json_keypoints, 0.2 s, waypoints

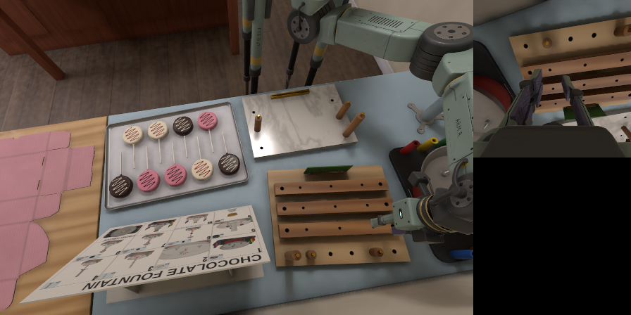R 844 27 121, -2 -1 -100, -26 -96 1, 36. Base. Camera 864 -314 694, -40 3 -92, 15 99 -4
{"arm": {"points": [845.6, 27.9, 240.6, 851.0, 54.0, 120.3, 836.3, 0.1, 121.0]}, "base": [0.0, 0.0, 0.000]}

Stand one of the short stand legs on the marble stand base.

{"arm": {"points": [904.9, 20.3, 212.6, 912.3, 47.1, 92.6, 897.7, -6.8, 92.6]}, "base": [-0.2, 0.1, 0.000]}
